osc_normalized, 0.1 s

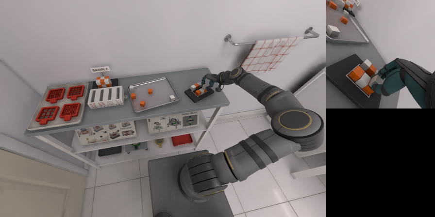R 522 -205 57, 18 6 -98, 91 37 19, 18, tips 13 22 104, 17 53 106, 4 53 105. Base. Camera 11 145 595, 58 -11 -81, -18 -98 0

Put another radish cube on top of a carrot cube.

[0.000, 0.000, 0.000, 0.000, 0.000, 0.000, 0.91, -0.004, -0.041, 0.012, 0.003, 0.023, 0.003, -0.003, 0.015, 0.008, 0.000, 0.000, 0.000]
